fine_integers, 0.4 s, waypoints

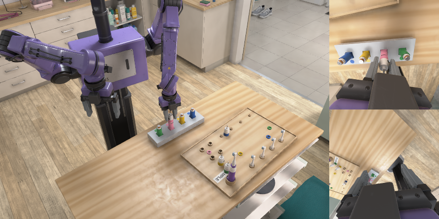R 475 -159 366, 0 0 -100, -57 -82 0, 94. L 367 163 111, 0 0 -100, -14 -99 0, 33. Base. Camera 1244 -270 1004, -69 32 -65, 46 89 -5
47504,-15908,36617,29962,-9326,-55,9400,36694,16347,11110,-31332,2135,24,3278,0,0,0

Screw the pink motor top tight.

47497,-15885,36626,29969,-9326,-47,9400,36712,16350,11144,-28291,-13643,-89,3278,2,-4,1
